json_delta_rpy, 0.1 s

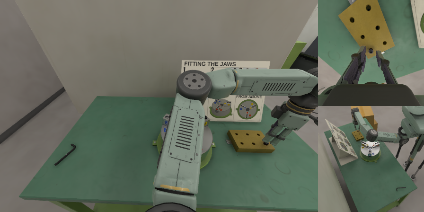R 643 -355 79, 0 0 -100, 95 -32 0, 28. Base. Camera 240 20 485, 76 18 -63, 23 -97 0

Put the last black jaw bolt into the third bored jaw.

{"arm": {"position": {"x": -0.4, "y": 0.8, "z": -3.0}}}
